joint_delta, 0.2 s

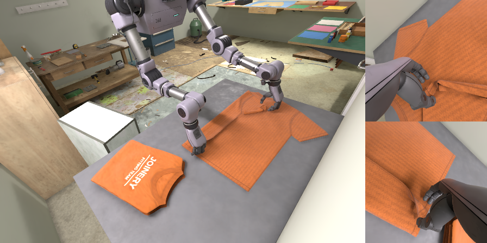R joints 12 -3 80 -3 -81 1, 457 -249 39, -44 0 -90, 90 0 -44, 45, tips 15 17 124, 23 77 125, 5 77 125, -13 76 121, -34 77 110. L joints 36 -1 43 -2 -68 1, 572 256 40, -44 0 -90, -90 0 44, 45, tips 15 -17 125, 23 -77 125, 5 -76 125, -13 -76 122, -34 -77 109. Torso joints 610. Base. Camera 893 -672 696, -59 50 -64, 70 71 -10

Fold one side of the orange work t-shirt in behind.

R485498519494554500499t500500500i500500500m500500500r500500500l500500500 L465500563500535499499t500500500i500500500m500500500r500500500l500500501 B500500500
